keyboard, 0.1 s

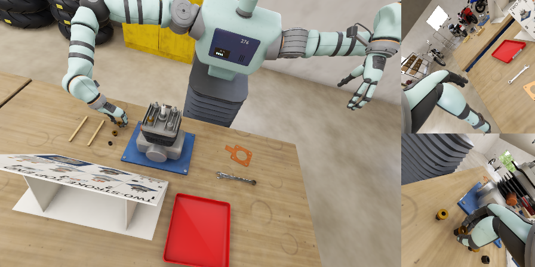R -215 637 473, 0 100 0, 99 0 -14, 15, tips 13 26 104, 20 55 105, 5 52 105. L 500 268 408, 0 100 0, 15 0 99, 81, tips 13 10 103, 18 -89 104, 3 -90 105. Base. Camera 665, 17 79 59, 98 -20 0

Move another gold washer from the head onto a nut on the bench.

R> f3 x15
